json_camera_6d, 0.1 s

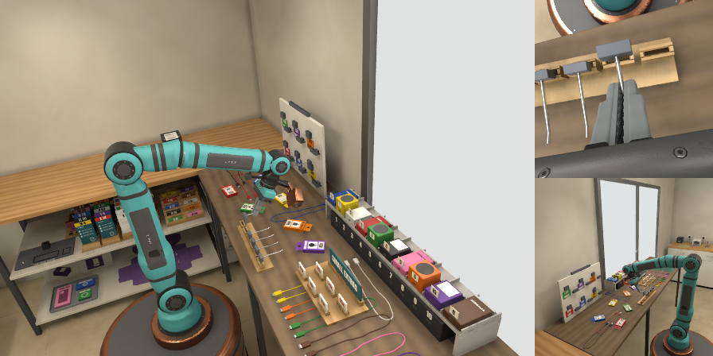R -49 136 1545, -39 87 29, -33 -42 85, 3. Camera 1759, -11 -87 -48
{"arm": {"position": [-0.049, 0.136, 1.545], "rotation": [-0.860, -0.239, -0.451, -0.326, -0.424, 0.845], "gripper": 0.003}}

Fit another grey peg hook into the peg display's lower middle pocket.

{"arm": {"position": [-0.043, 0.083, 1.561], "rotation": [-0.792, -0.174, -0.586, -0.499, -0.369, 0.784], "gripper": 0.000}}
